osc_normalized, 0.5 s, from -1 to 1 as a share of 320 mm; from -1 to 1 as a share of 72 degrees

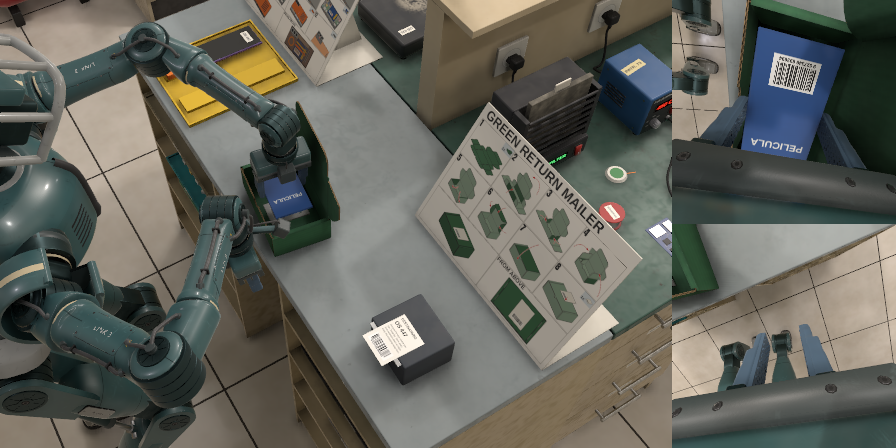R 388 -219 992, 14 -1 -99, 1 -100 1, 35. L 518 -12 958, 0 14 -99, 100 0 0, 78. Base. Camera 247 -1022 2278, 21 54 -82, 93 -38 -1

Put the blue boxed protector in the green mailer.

[0.000, 0.000, 0.000, 0.000, 0.000, 0.000, 0.36, 0.007, 0.003, -0.125, 0.000, 0.000, 0.000, -0.36, 0.000, 0.000, 0.000]
